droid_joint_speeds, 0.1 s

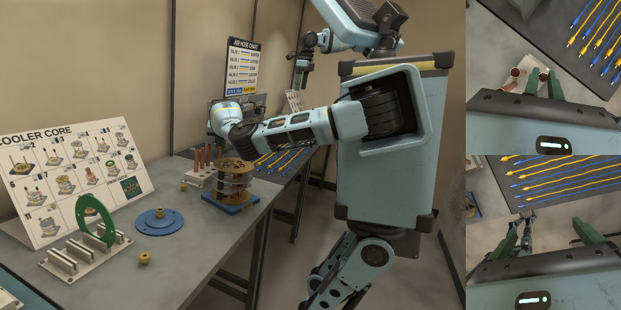R joints 4 128 21 114 129 -85 31, 339 -369 405, 0 0 -100, 0 -100 0, 110. L joints 74 4 -61 64 63 -72 -16, 579 -61 138, 20 -45 -87, -91 -42 0, 18. Torso joints 508. Base. Camera 26 965 493, 41 -86 -32, -89 -45 9

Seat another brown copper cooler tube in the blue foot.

[0.00, 0.00, 0.00, 0.00, 0.00, 0.00, 0.00, 0.00, 0.00, 0.00, 0.00, 0.00, 0.00, 0.00, 0.00, 0.94, 0.000, 0.000, 0.000, 0.00]
